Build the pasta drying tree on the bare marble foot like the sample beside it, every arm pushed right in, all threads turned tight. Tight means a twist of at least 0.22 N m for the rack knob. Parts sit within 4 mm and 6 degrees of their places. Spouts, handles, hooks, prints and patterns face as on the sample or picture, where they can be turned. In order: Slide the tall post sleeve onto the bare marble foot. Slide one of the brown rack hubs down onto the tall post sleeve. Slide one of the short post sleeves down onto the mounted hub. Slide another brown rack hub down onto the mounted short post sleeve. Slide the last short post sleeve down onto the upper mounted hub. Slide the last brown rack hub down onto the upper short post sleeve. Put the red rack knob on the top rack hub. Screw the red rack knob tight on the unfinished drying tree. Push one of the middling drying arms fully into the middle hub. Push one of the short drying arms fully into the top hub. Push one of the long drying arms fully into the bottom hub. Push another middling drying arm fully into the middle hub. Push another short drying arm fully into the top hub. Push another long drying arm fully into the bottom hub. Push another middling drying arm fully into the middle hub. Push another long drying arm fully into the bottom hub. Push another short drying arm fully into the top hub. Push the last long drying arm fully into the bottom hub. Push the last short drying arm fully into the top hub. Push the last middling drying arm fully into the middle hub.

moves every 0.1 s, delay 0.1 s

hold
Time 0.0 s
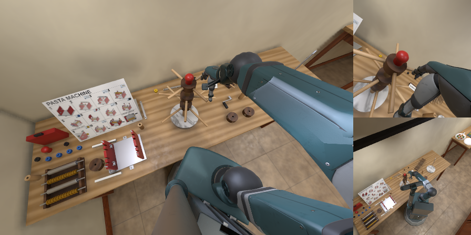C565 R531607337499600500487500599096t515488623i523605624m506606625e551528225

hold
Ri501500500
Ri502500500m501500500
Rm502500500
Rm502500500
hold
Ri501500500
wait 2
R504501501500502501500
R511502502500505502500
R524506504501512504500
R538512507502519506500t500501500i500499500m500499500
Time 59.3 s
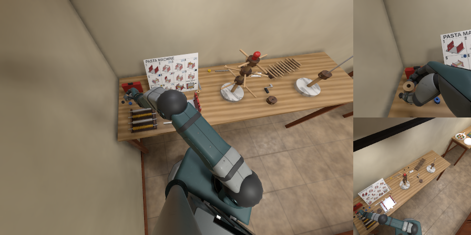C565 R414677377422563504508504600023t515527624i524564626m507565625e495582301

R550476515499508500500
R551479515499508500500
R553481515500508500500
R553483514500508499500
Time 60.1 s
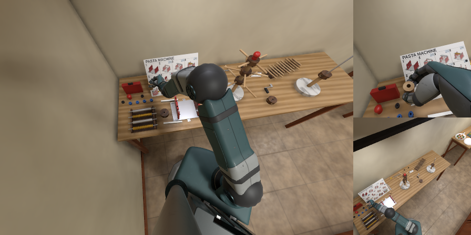C565 R459659389426564522532504595023t515527624i524564625m507565625e517559300

R554487515500509499500
R555487515500509499500
R555486516500509498500
R555487516500509498500
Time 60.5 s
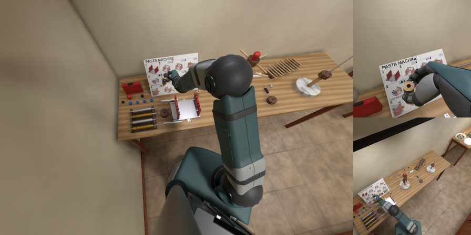C565 R483653395431565532544503590023t515527624i524564625m507565625e528553299

R554486516500509498500
R554485516500509498500
R554485516500509499500
R554484517500509499500
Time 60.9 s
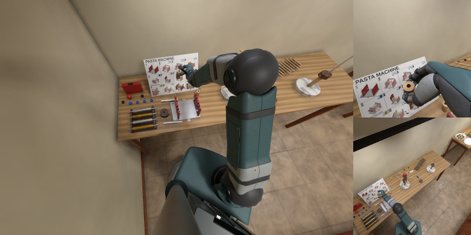C565 R506647402437567540555502583023t515527624i524564625m507565625e537549298

R554484517500509499500t502512497
R553483517500509499500
R553481517500509499500
R554480516501509500500
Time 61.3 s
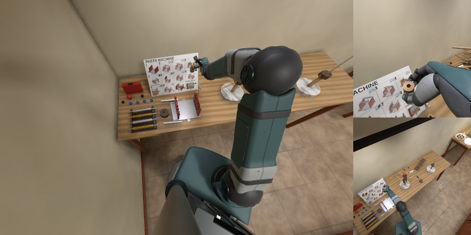C565 R532639411445567549567502574023t516527624i524564626m507565625e547546296

R554480515501509500500
R553481515500508500500
R553480514500508499500
R553480513500508500500
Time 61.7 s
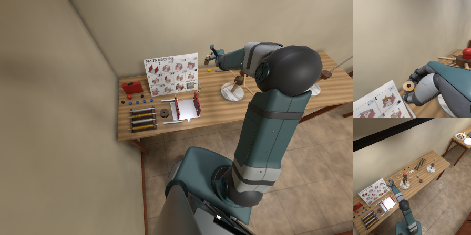C565 R555630418452567556577501564023t516527624i524564626m507565625e555546296

R553480512500508500500
R554480512500508500500
R555480511500508500500
R555481510500508499500
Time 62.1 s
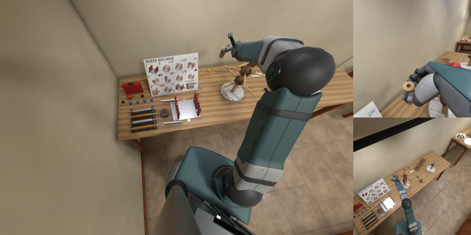C565 R576622423458567561583502556023t516527624i524564626m507565625e560547297

R555481509500507499500
R555482508500507499500
R555483507500507499500
R556484506500507499500
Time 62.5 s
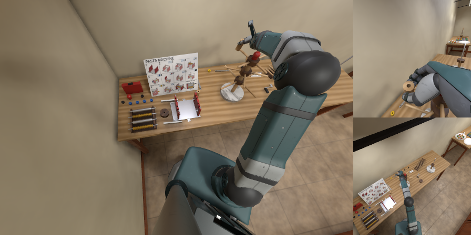C565 R599614427465568565589501546023t516527624i524564626m507565625e567551299

R557485505500507499500
R557486505499507499500
R555488504499506499500
R550490503499505499500
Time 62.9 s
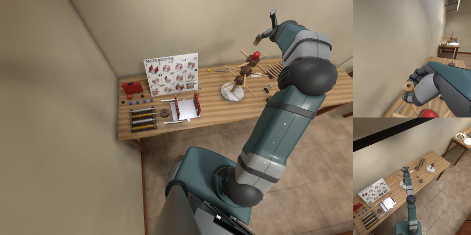C565 R624607430473569567593501537023t516527624i524564626m507565625e576558302

R542492502499504499500
R529495500500503499500
R517497500
R508498499500501500500
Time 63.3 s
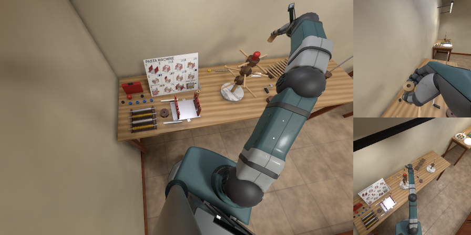C565 R642604431478571567595500531023t516527624i524564626m507565625e584569306

hold
hold
R500500500
B500500499
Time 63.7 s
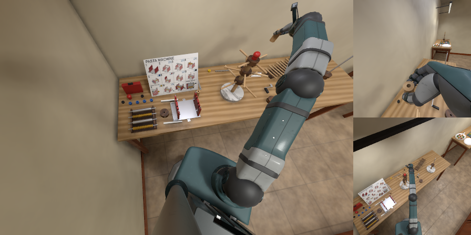C565 R644604430479571567595500530023t516527624i524564626m507565625e585570307

B500500491
B500500477
R502500499 B501500461
B501500448
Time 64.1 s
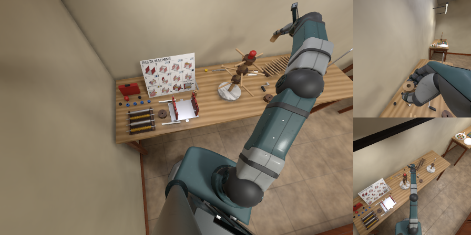C565 R644604430479571567595500530023t516527624i524564626m507565625e586570307

R502500500 B500500439
B499500434
R500499499 B499500431
B499500433
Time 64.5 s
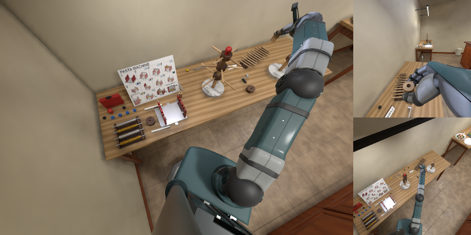C565 R645604430479571567595500530023t516527624i524564626m507565625e583570308

B499500439
B499500450
R498499500 B499500464
B499500479
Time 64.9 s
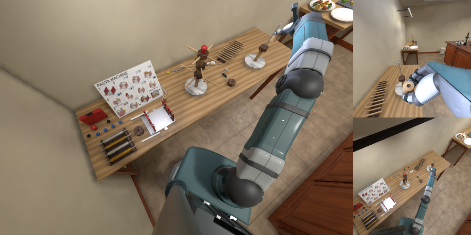C565 R644604430479571567595500530023t516527624i524564626m507565625e584570308

R499500500 B501500493
R499500500 B507500500
B517500502
B527500505
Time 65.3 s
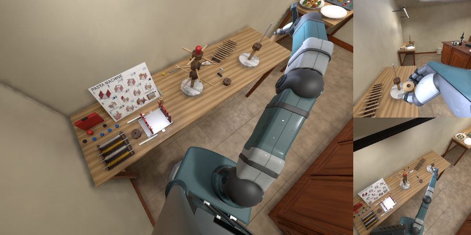C564 R644603431479571567595500530023t516527624i524564626m507565625e585570307

B537500509
B545501509
B552501509
B558501507
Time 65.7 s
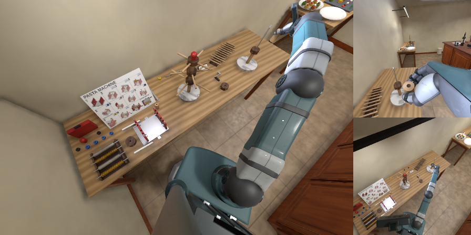C565 R644604431479571567595500530023t516527624i524564626m507565625e584570304

R501501501 B563502506
B565502506
B567502503
B567502501
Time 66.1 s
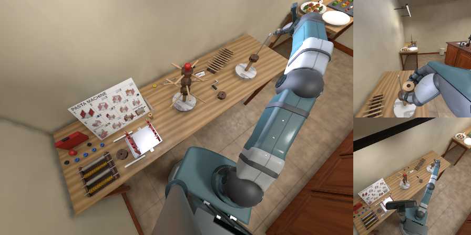C565 R644604431479571567595500530023t516527624i524564626m507565625e584570304

B565502501
B561502500
B556501498
B550501497
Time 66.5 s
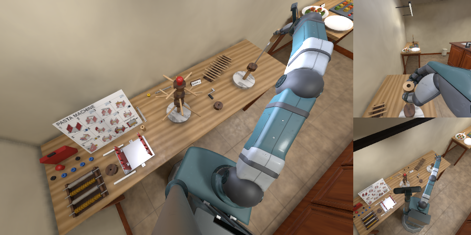C565 R644604430478571567595500530023t516527624i524564626m507565625e585570306

B542501498
B534501498
B524501497
B514501498
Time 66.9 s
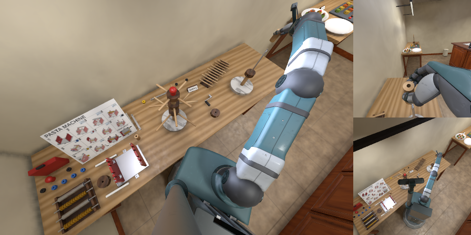C565 R644604430478571567595500530023t516527624i524564626m507565625e584570305

hold
hold
hold
hold
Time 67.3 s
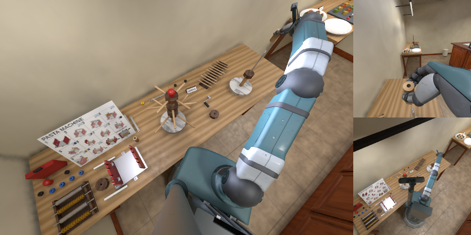C565 R644604431479571567595500530023t516527624i524564626m507565625e585570307

hold
hold
hold
hold
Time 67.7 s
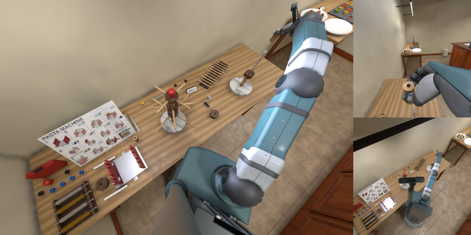C565 R644604431479571567595500530023t516527624i524564626m507565625e585570307

hold
R500505500 B500500500
R500510499
R501517498
R502521498
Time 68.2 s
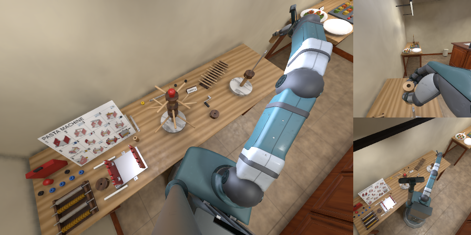C565 R644606430478571567595500530023t516527624i524564626m507565625e585570307

R501518498
R500511499
R500505499
R500502500500500500500
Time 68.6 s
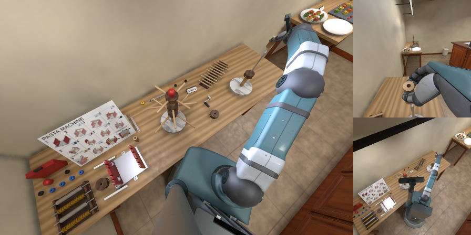C565 R644613430479571567595500530023t516527624i524564626m507565625e585570307

R501500500
hold
hold
hold
R499499499
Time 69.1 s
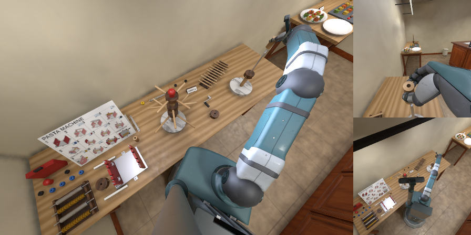C565 R644614430479571567595500530023t516527624i524564626m507565625e585570307

hold
hold
R500500500
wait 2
R501505500498499499500
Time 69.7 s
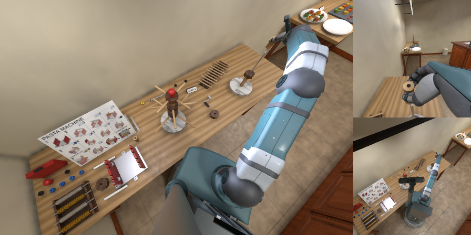C565 R644614430479571567595500530023t516527624i524564626m507565625e585570307

R501509500497498498500
R501508501
R501505500499500500500
R500503499499500500500
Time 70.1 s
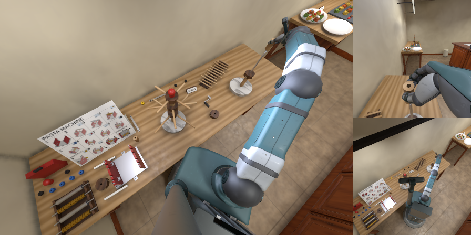C565 R644617430479573565595499532023t516527624i524564626m507565625e586572307

R500503500
R500503500
R500504500
R500505500
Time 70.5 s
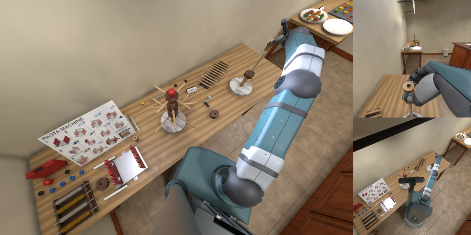C565 R645618430479574564595500532023t516527624i524564626m507565625e586572308

R500505500
R500503500
hold
hold
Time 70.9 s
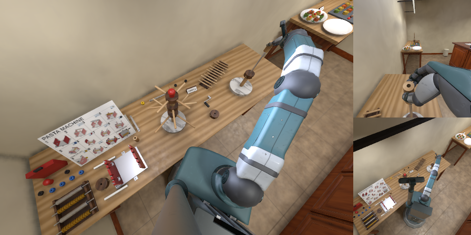C565 R645620430479573564595500532023t516527624i524564626m507565625e586573308

R500502500
R500505500
R500509500
R500513500
R500526500
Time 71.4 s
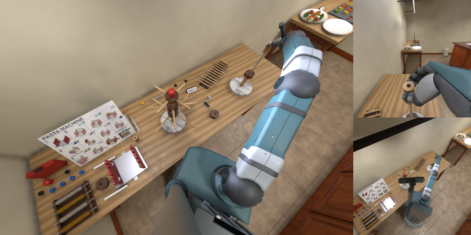C565 R645622430479573564595500532023t516527624i524564626m507565625e586573308

R500539500
R500545500
R500547500
R500547500
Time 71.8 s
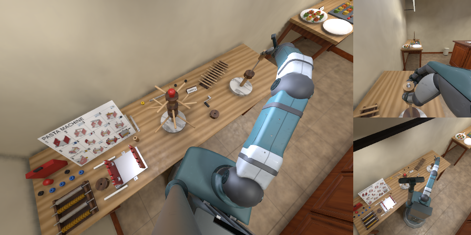C565 R644638430479574564595500532023t516527624i524564626m507565625e587578310

R500547500
R500542500
R500535500
R500525500
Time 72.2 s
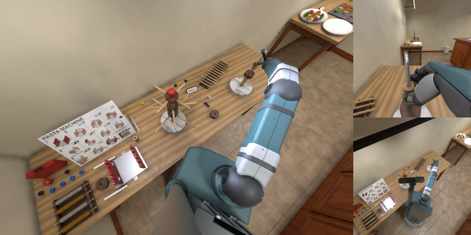C565 R644658430478574564595500532023t516527624i524564626m507565625e589588313

R500518500
R500511500
R501505500t501508498i499495498m500496498
Rt500503500i500498500m500499500
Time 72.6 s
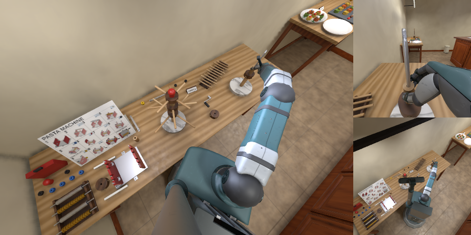C565 R644666430479573564595500532023t516527624i524564625m507565625e590593314

Rt500499500i500501500m500501500
Rt500497500i500504500m500504500
Rt500496500i500505500m500506500
Rt500491500i500511500m500510500
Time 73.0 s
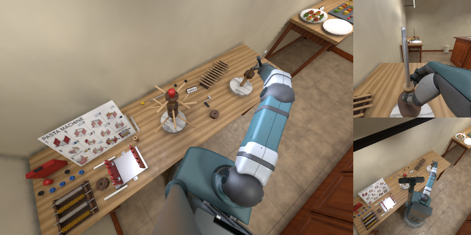C565 R645667430479573564595500532027t516524625i524566626m507566625e590594314

Rt499494500i500508500
Rt499497500m500504500
hold
hold
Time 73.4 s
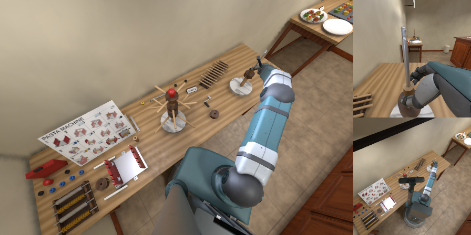C565 R645667430479574564595500532043t515518625i524575625m507575625e590594314

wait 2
R501496495
R503493488500501500500
R503497474501503501500
R500505461501504501500t500495500i500505500m500505500
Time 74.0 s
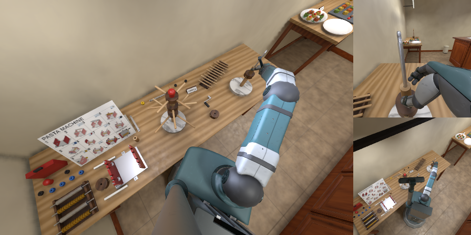C565 R645665426479573565595500531042t515518625i524575625m507575625e590590313

R490515456501503501500t500483500i500516500m500517500
R480523458t500478500i500521500m500523500
R472525460i500518500
R467524462500499500500t500490499
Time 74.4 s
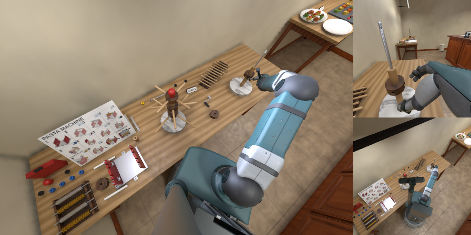C565 R640672407481572567596500527077t515501625i524593626m507593626e590577308

R464522463500498500500
R462521464500498500500
R462520465500497500500
R462520465
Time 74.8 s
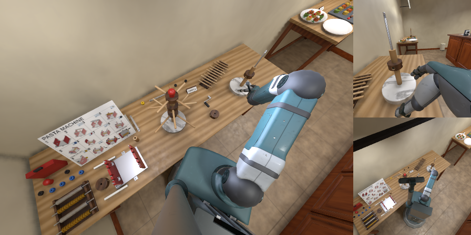C565 R624681391480571567595500530089t515495624i524599626m507599625e586571306

R463521464500497501500
R464522463
R467523462500498501500
R468524461500498500500
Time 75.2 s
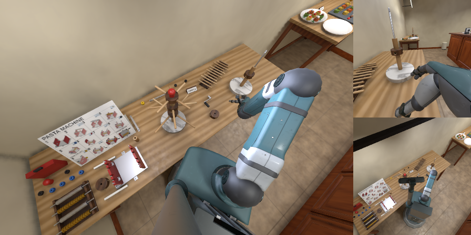C565 R607692372477571566594500533089t515495624i524599626m507599625e584571308

R468525461500498500500
R468524461500498501500
R468522461500498501500
R467520462501497500500
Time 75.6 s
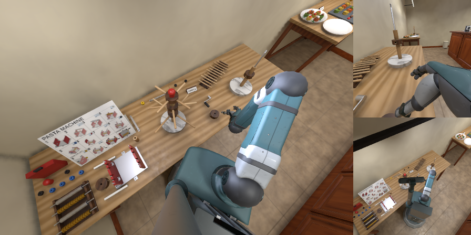C565 R595701356475571566593500536089t515495624i524599626m507599625e583577312

R468518467500496500500
R473516473500496500500
R482512483
R490508492
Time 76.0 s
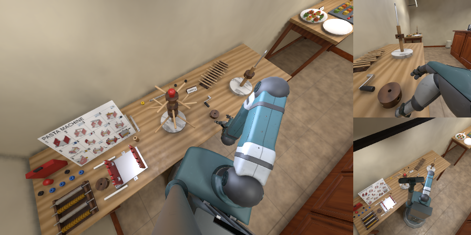C565 R582709343472571565591500540089t515495624i524599626m507599625e581588317

R496505497
hold
R499500500500500500500
hold
R500500502
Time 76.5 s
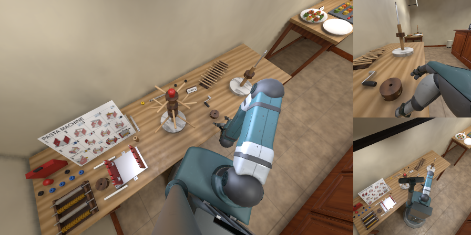C565 R580710341471570565591500541089t515495624i524599626m507599625e581591318

R499501509499499500500
R497502517499497500500
R495505523500496500500
R493509527500496500500
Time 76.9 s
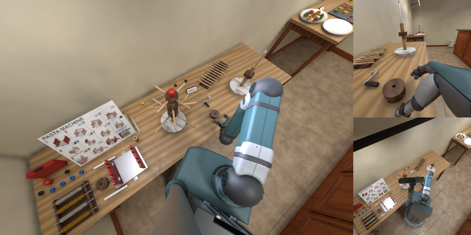C565 R579711347469571564590500544089t515495624i524599626m507599625e579590319

R492513528500496500500
R491514526500496500500
R493512518500497500500
R496508510500498500500
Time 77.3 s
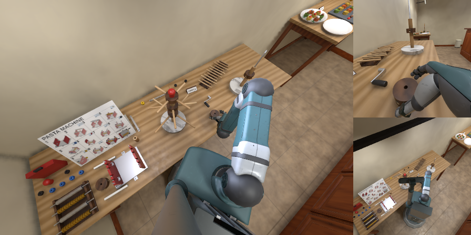C565 R576717358465571562587500549089t515495624i524599626m507599625e574594321

R498504504
hold
R500500500
hold
Rt500506500i500496500m500495500
R501500499
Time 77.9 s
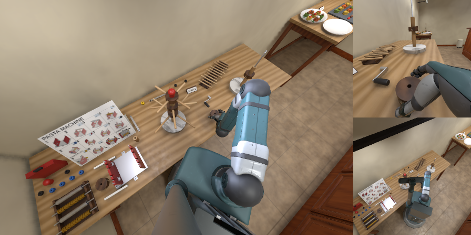C565 R575718360465571561587500550089t515495624i524599626m507599625e573596322

Ri500496500m500495500
Rt500505500i500496500m500495500
Rt500505500m500495500
Rt500505500i500496500m500495500
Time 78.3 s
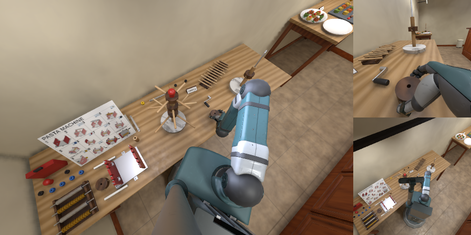C565 R575718360465571561587500550075t515503624i524593626m507592625e573596322

Rt500505500i500496500m500495500
Rt500501500m500495500
Ri500496500m499500500
Ri500496500m500501500
hold
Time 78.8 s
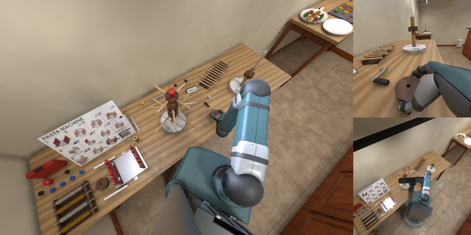C565 R575718360465571561587500550068t515505624i524587626m506589625e573596322

Rt500503500i499500500m500498500
Rt500510500i499498500m500495499
Rt501516500i499495500m500492499
Rt501517499i500493500m500492499
Rt501517499i500491500m500492500
R501500500i499490500m500492500
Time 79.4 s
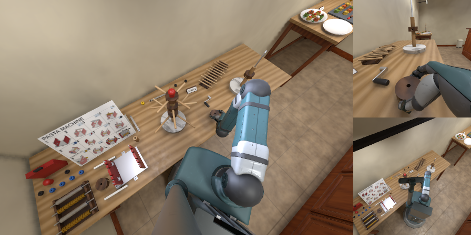C565 R575718360465571561587500550064t515508624i524587626m507586625e573596322

hold
R500499501
R501494501500500500500
R503486502
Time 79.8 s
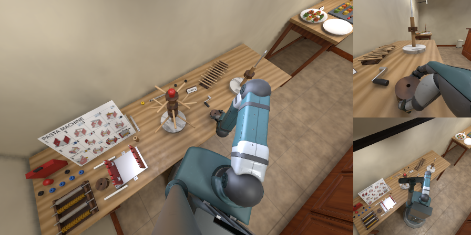C565 R575718360465571561587500550063t515508624i524587626m507585625e573596322

R509474507500501500500
R515464513500502500500
R521460519500503500500
R525459523500504500500
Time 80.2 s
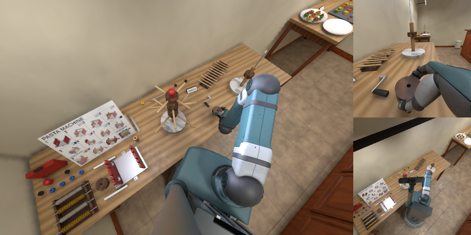C565 R579708363466571562588500548063t515508624i524587626m507585626e574585319

R527460526500504500500
R528462527500503499500
R527462528500503499500
R527462529501503500500
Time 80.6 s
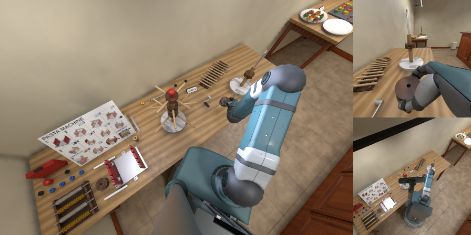C565 R591690374470571563590500543063t515508624i524587626m507585626e576569310

R527461528500503500500
R526460526500503500500
R526459524500503500500
R525458523500503500500
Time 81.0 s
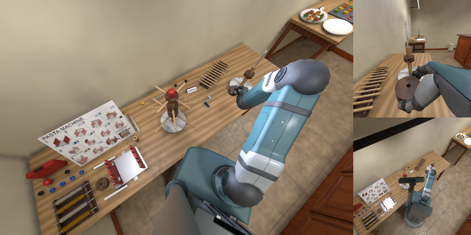C565 R602673386472571565592500539063t515508624i524587626m507585626e576559303

R525456522
R526456520501502499500
R526456519501503499500
R526457520
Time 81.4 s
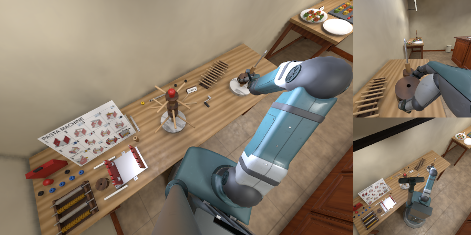C565 R614654396475571566593499536063t515508624i524587626m507585626e576553297

R527458521500502499500
R528460523500502499500
R528462525500502500500
R529464528501502500500
